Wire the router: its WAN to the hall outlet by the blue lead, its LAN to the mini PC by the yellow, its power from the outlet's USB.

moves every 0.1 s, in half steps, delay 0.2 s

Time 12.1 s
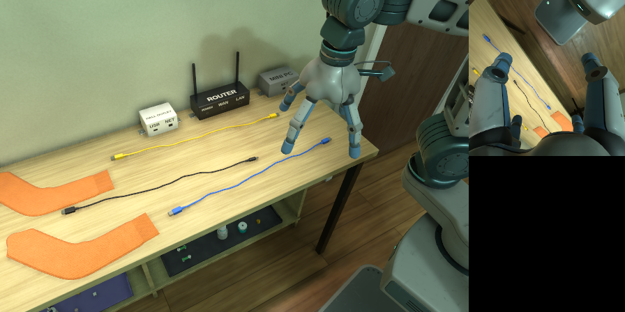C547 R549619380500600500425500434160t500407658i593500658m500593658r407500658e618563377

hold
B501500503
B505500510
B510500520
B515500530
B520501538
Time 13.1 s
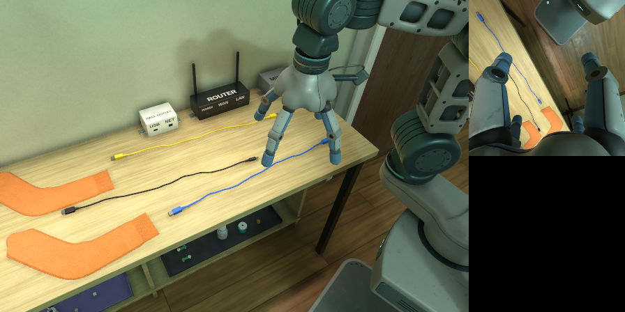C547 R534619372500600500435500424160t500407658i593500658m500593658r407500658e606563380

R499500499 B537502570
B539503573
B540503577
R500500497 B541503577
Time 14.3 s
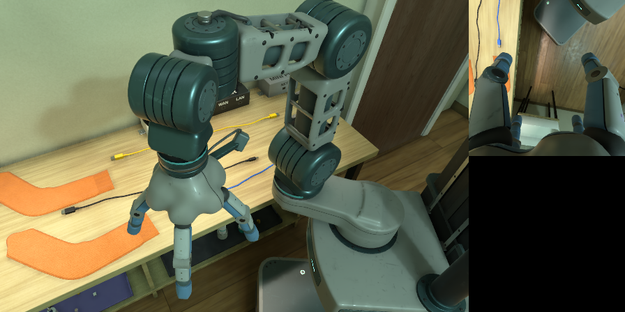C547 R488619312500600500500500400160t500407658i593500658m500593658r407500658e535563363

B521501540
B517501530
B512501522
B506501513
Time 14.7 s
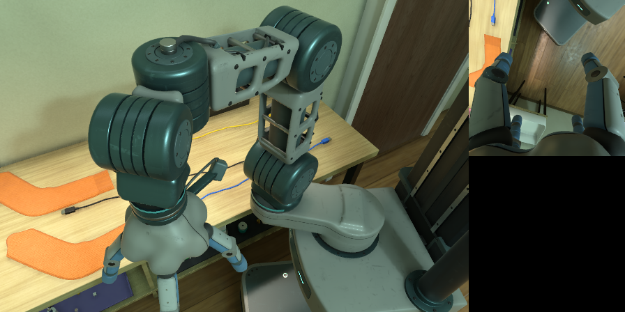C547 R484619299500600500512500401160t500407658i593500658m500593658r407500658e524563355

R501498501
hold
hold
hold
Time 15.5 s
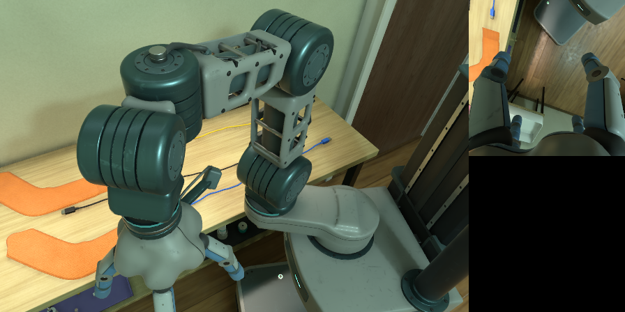C547 R483619297500600500514500401160t500400654i593500657m500593657r407500657e523563354

Ri475500504m500475504r525500504
Ri475500502m500475502r525500502
Ri475500500m500475500r525500500
Ri475500498m500475498r525500498
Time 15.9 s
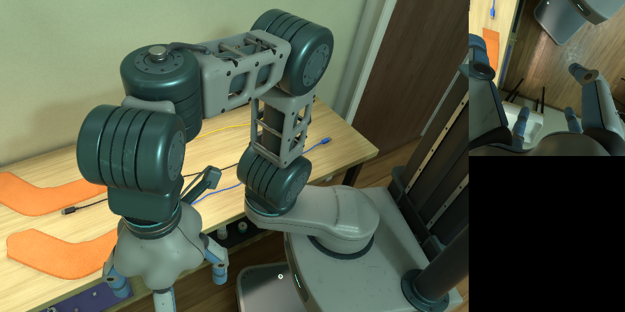C547 R483619297500600500514500401160t500374636i564500664m500564664r436500664e523563354

Ri476500497m500476497r524500497
Ri480500496m500476495r520500496
Ri485500495m500477493r515500495
Ri490500495m500477491r510500495
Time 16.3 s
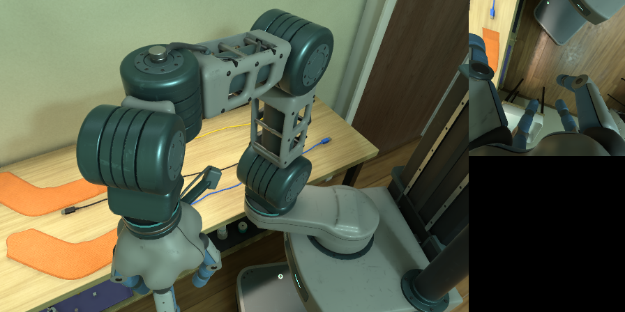C547 R483619297500600500514500401142t500374636i535500663m500535663r465500663e523563354

R499500501m500478490
R494504505500502500500m500479488e496502520
R496510514500506500500m500480487e498504534
R501512523500508500500m500482486
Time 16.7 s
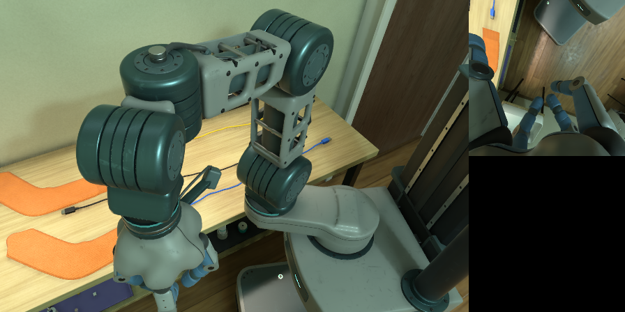C547 R482620297500600500514500401112t500374636i522500657m500505651r478500657e522563356

R503510521499508501500m500483484
R498512515500506500500m500485484
R497514521500508500500m500489486
R492532545500518500500m500493488
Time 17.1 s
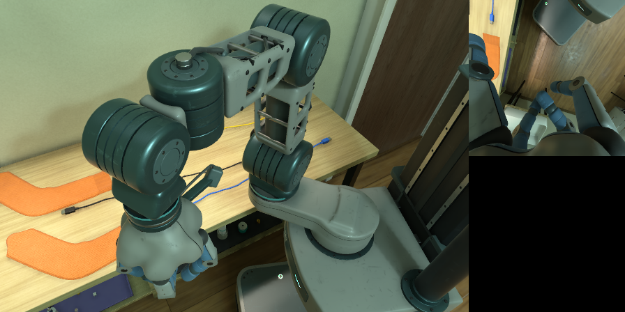C547 R483622302500600500509500400091t500374636i522500657m500484633r478500657e524563361

R486554574500528500500m500496491
R483564592500534500500m500498492
R483568595500538500500m500499492
R483570595501538501500m500499492
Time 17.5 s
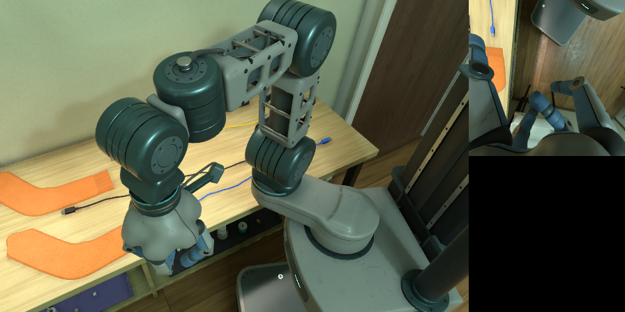C547 R480633315500600500490500400084t500374636i522500657m500477621r478500657e528563369

R483570595501538501500m500499492
R483570595500536500500m500500492
R484572594500536500500m500500492
R484572594501536501500m500500492
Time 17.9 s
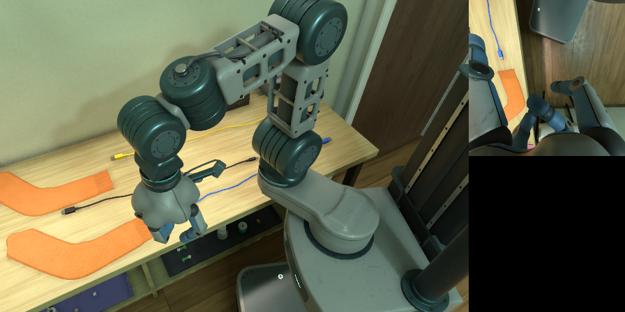C547 R477646333500600500466500406083t500374636i522500657m500476613r478500657e532563375

R483572592501536501500m500501492
R485574591500536500500m500501492e482506516
R485576591500536500500e475510517
R486578590501536501500e467512514
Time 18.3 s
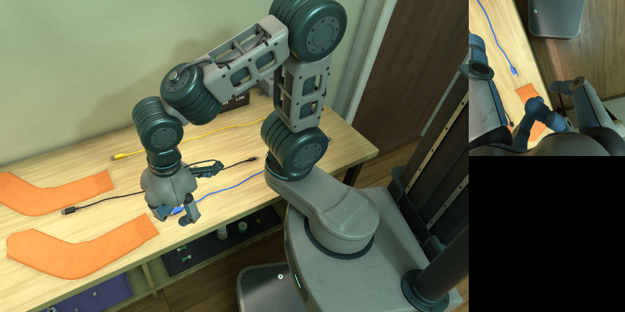C547 R473664355501600500440500420083t500374636i522500657m500476601r478500657e531564379

R482580585501534501500e457516514
R484582581501532501500
R487582576501528501500
R491572553501520501500
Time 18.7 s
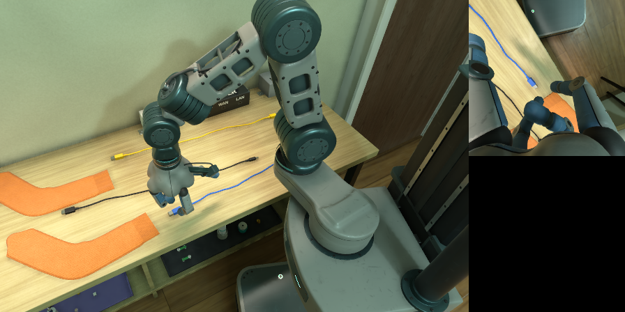C547 R470681374501600500421500438084t500374636i522500657m500477599r478500657e522567383

R494558532501514501500
R496534514
R498512504
hold
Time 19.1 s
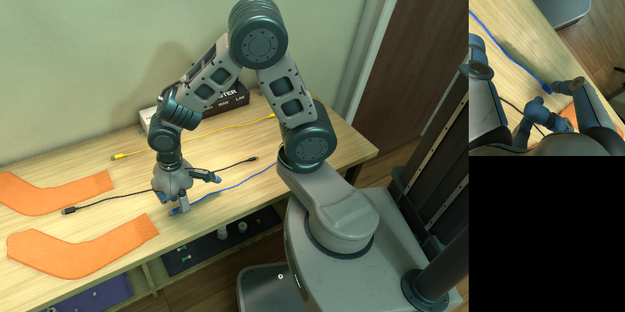C547 R469693382500600500415500447084t500374636i522500657m500477598r478500657e514571385

hold
hold
hold
R499514499
R500526497
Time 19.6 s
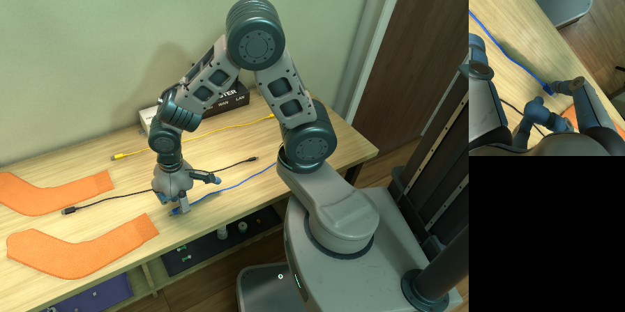C547 R468694383500600500415500447084t500374636i522500657m500477598r478500657e513572385

R501524499
R500514500
hold
hold
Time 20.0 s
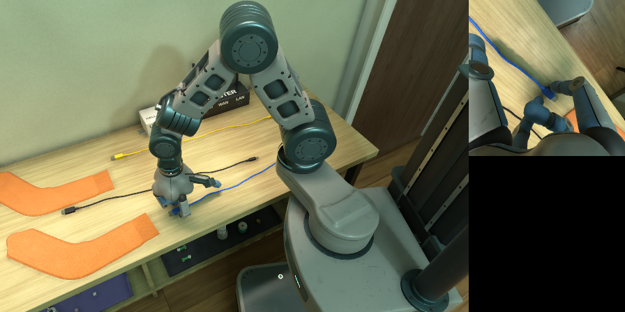C547 R469698382500600500415500447084t500374636i522500657m500477598r478500657e509574384

hold
hold
Ri492500500r508500500
hold
Ri493500500r507500500
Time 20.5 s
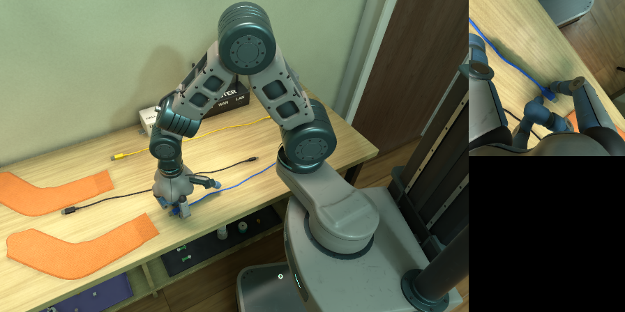C547 R468698382500600500415500447084t500374636i521500657m500477598r479500657e509574384

hold
Ri497500500r503500500
Ri496500500r504500500
Ri494500499r506500499
Ri493500498r507500498
Ri492500496r507500496
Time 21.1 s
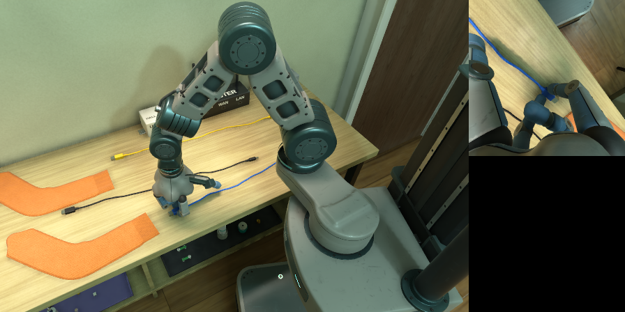C547 R468698382500600500415500447084t500374636i515500659m500477598r485500659e509574384

Ri492500495r508500495
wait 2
R500494500
R500484500
R500472500
R500468500
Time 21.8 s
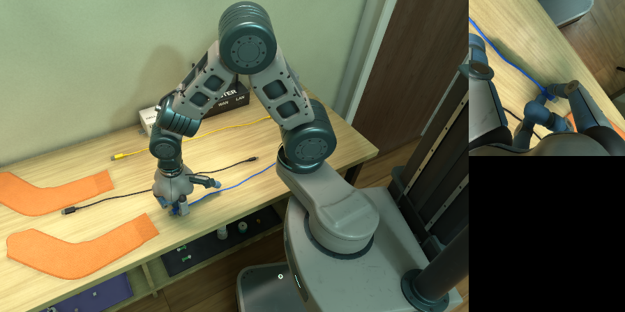C547 R468698382500600500415500447084t500374636i514500658m500477598r486500658e510574384

R500478500
hold
hold
hold
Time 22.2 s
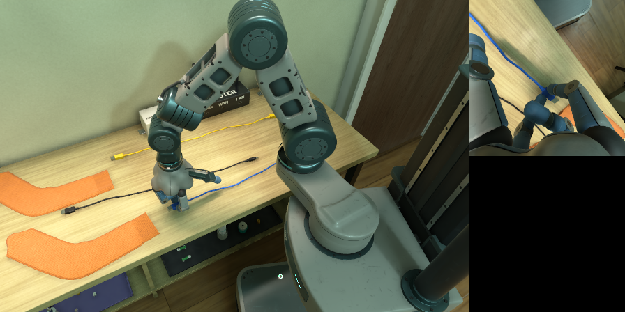C547 R468692382500600500415500447084t500374636i514500658m500477598r486500658e514571385

R499484517500514500500
R498468537500528500500
R497470556500540500500
R496482565499548499500
R494490572499552499500
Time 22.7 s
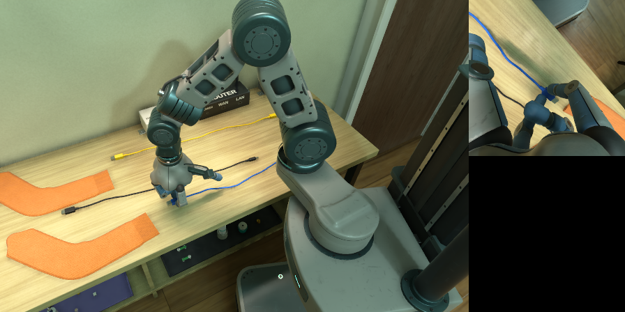C547 R468689386500600500410500456084t500374636i514500658m500477598r486500658e516570386

R496494573500554500500
R494498572501554501500
R494500572501552501500
R494500572500552500500
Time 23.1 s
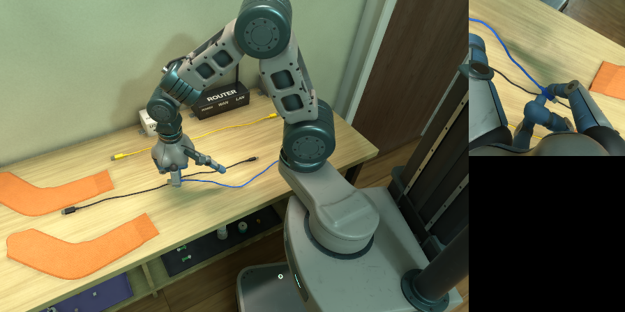C547 R467686401500600499400500492084t500374636i514500658m500477598r486500658e517570392

R496502573500552500500
R494502572501552501500e495516534
R494504572503554500500e494520535
R496504573500554500500e491518535
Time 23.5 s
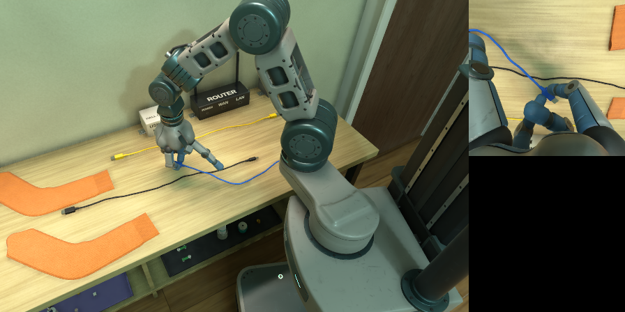C547 R466686416500600499405500531084t500374636i514500658m500477598r486500658e516572399

R491504575500552500500e486518536
R493506576501552501500
R490510579501550501500
R482522583501544501500
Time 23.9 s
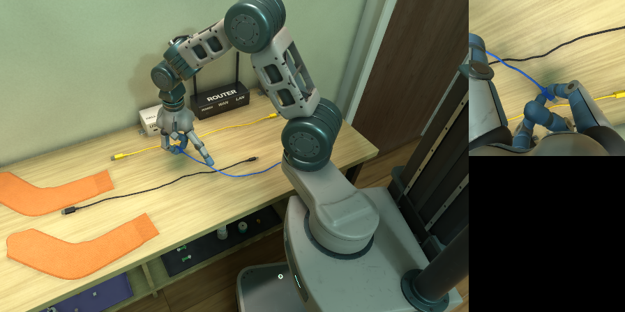C547 R464687434500600499427500569084t500374636i514500658m500477598r486500658e513577409

R474530582500534500500
R473526572500518500500
R474516555503506500500
R483506529
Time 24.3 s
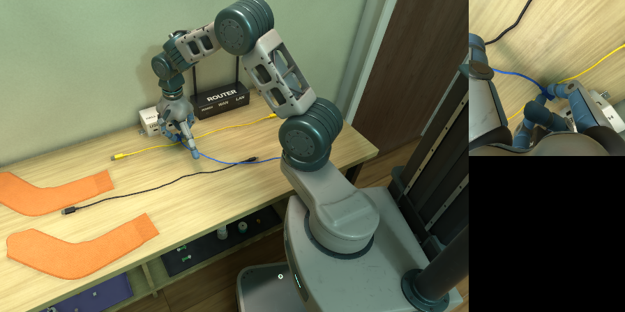C547 R460692451500600499451501587084t500374636i514500658m500477598r486500658e507587418

hold
hold
hold
R497500505
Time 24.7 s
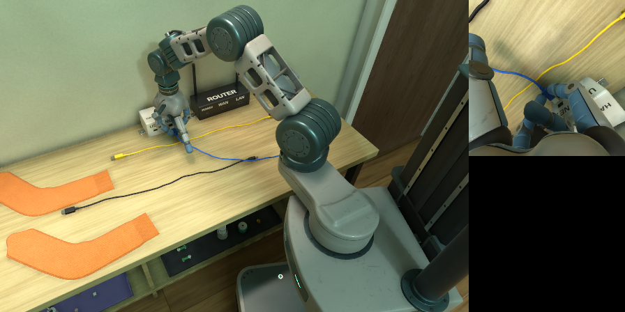C547 R457694457500600500452500588084t500374636i514500658m500477598r486500658e505589420

R495498512
R494500514
R494500511
R492500509
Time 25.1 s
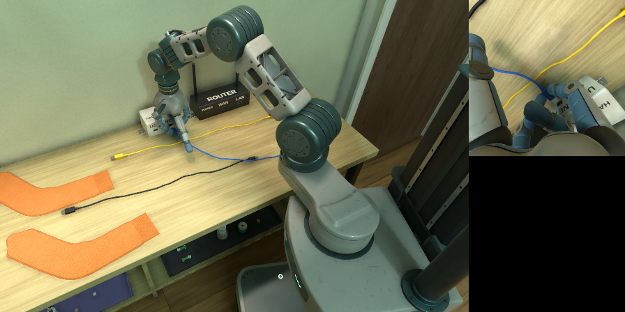C547 R457693458500600500452500588084t500374636i514500658m500477598r486500658e505590420

R494498511
R495500510
R495500510
hold
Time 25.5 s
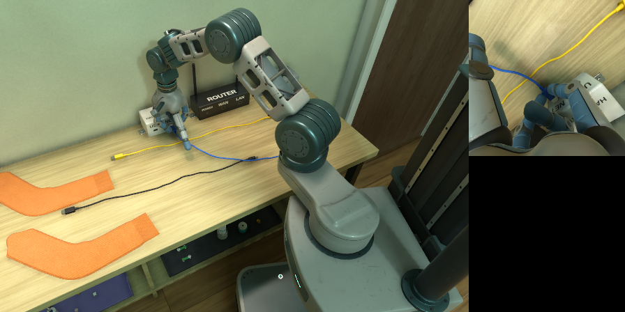C547 R456693460500600500452500587084t500374636i514500658m500477598r486500658e504592421

R500500503
hold
hold
hold
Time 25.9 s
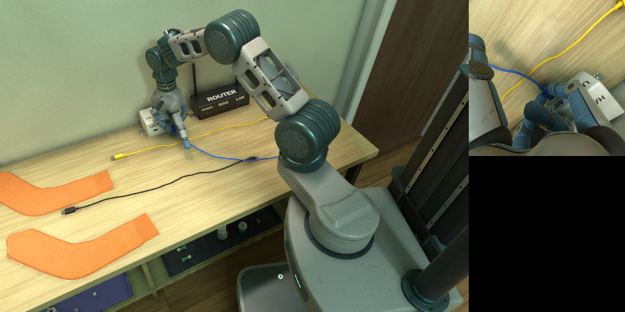C547 R455694461500600500451500587084t500374636i514500658m500477598r486500658e504592422

Ri504500500r496500500
Ri506500500r494500500
Ri507500500r493500500
R500500500499500501500i503500500r497500500
Ri499500500r501500500
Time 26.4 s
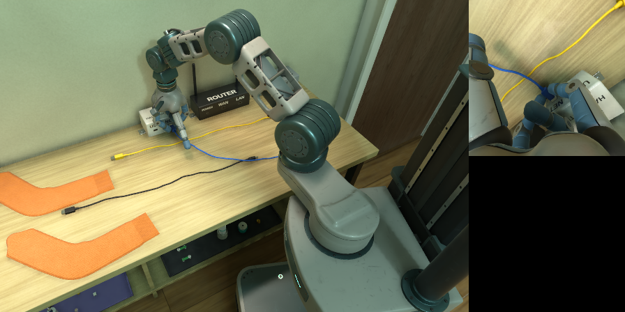C547 R455694461500600501452500587084t500374636i517500658m500477598r483500658e504592422

hold
hold
hold
hold
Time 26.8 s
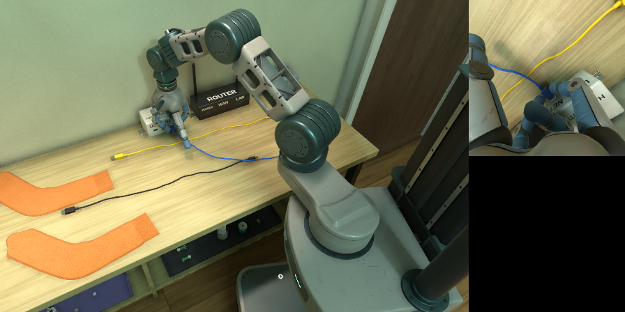C547 R455694461499600500452500588084t500374636i518500658m500477598r482500658e504592422

R510504481514500506500
R518510466526500514500
R516506470521500511500
R508502491508500503500
hold
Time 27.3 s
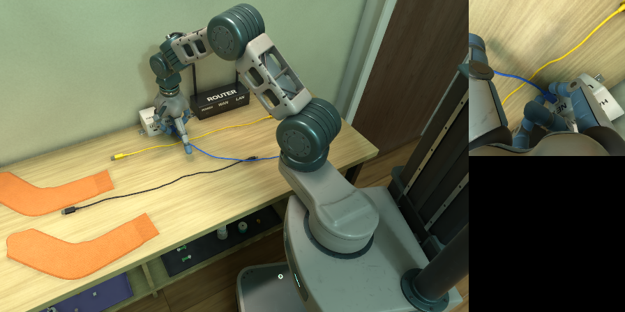C547 R457695458494599509452489587084t500374636i518500658m500477598r482500658e507587417

R499500499500500500500
hold
R500500500
Ri489500498r511500498
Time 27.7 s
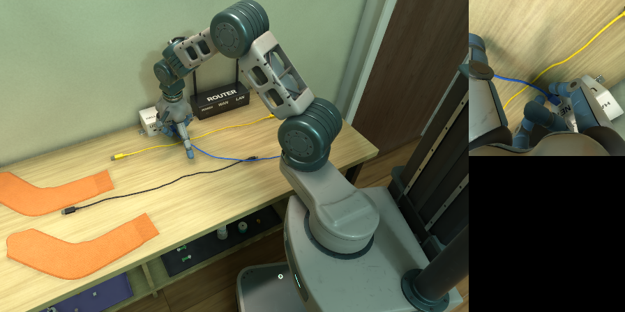C547 R458695457493599513452485587084t500374636i518500658m500477598r482500658e508585416

hold
hold
Ri495500499r505500499
Ri493500498r508500498
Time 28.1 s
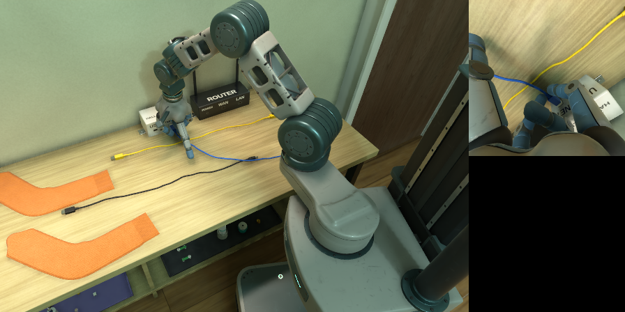C547 R458695457492599513452485587084t500374636i511500657m500477598r489500657e508585416

Ri490500497r511500496
Ri487500495r514500494
Ri484500492r516500492
Ri483500489r518500489
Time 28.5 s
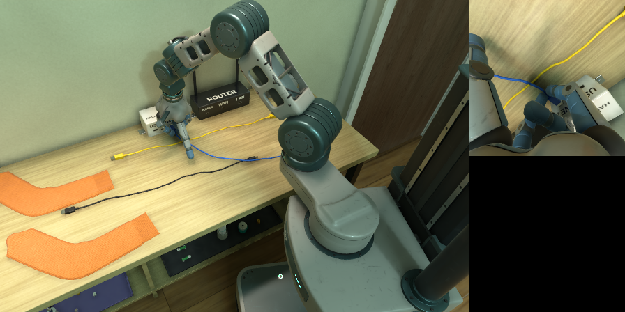C547 R458695457493599513452485587084t500374636i510500658m500477598r490500658e508585416

Ri484500490r517500490
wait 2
R495500510
R491500516
R489500523
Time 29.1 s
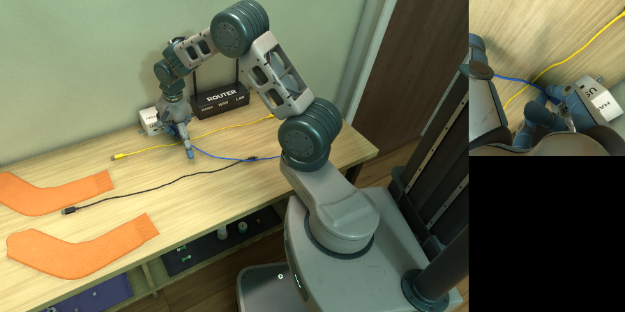C547 R458695457493599513452486587084t500374636i510500658m500477598r490500658e507585416

R486498529i496500497r504500497
R487498533i493500495r505500495
R487500530i492500494
R488498532i488500492r508500494
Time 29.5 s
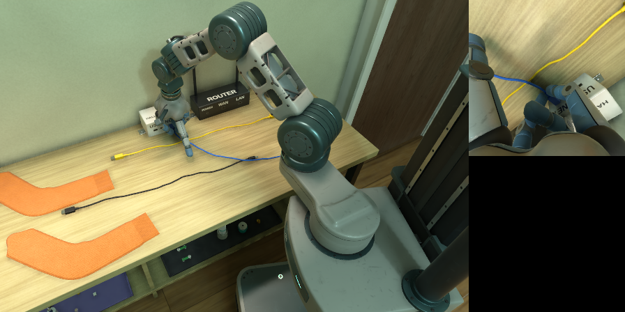C547 R456695459494599511451487586084t500374636i511500658m500477598r490500658e506587417

R491498529i486500492r512500493
R495498518i484500492r515500493
R501498507
R503498500
